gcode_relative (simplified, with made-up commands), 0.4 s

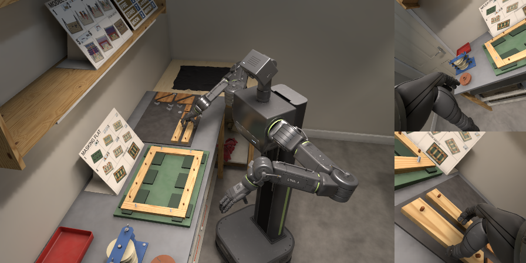R 209 -495 60, 0 -1 -100, 77 -64 1, 54, tips 12 6 105, 19 72 105, 5 72 105, -9 34 55, -18 33 50. L 420 331 284, 0 0 -100, -96 26 0, 81, tips 13 10 103, 18 -89 104, 3 -90 105, -11 -90 102, -24 -88 86. Base. Camera 895 991 1243, -36 -72 -60, -88 47 -3

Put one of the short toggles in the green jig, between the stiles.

T1 G91 G1 X0.9 Y0.9 Z-1.3 A0.0 B0.0 C0.0 S53.8
